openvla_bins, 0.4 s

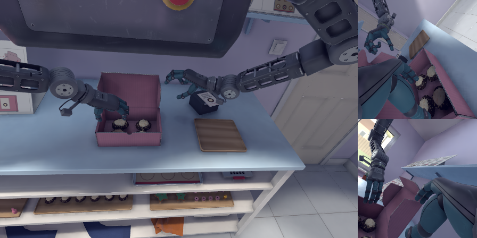R -20 -122 793, -79 34 51, -56 -73 -39, 65, tips 15 7 124, 24 87 125, 6 87 126, -10 40 66. L -256 -5 753, -11 51 85, -98 11 -19, 76, tips 15 -2 125, 21 -91 126, 4 -94 125, -12 -94 122. Base. Camera 624, 13 -76 -64

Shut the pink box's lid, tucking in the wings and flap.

103 96 118 131 103 125 186 128 128 128 128 128 128 128 128 128 128 128 128 62 110 97 100 100 70 148 128 114 128 128 138 128 128 134 128 128 131 128 128 128 128
